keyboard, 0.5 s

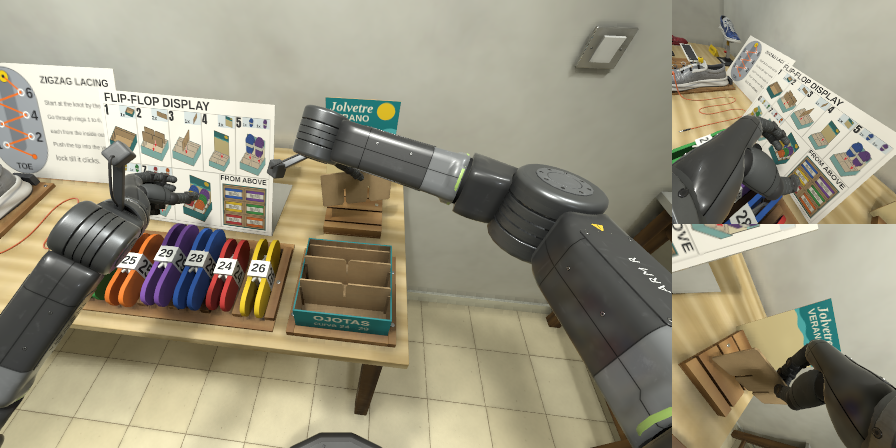R 47 429 530, 49 86 12, -13 -6 99, 0, tips 15 38 124, 23 51 126, 6 52 125, -10 40 59, -21 40 54. L -290 401 444, 44 57 69, 85 0 -53, 47, tips 15 -16 124, 24 -78 125, 6 -77 125, -10 -40 66, -21 -39 59. Base. Head 0 48. Camera 1463, 0 75 67, 100 0 0

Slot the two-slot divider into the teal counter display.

R> a6 r16 s51 q20 ring 0 0 -2 little 0 1 -1
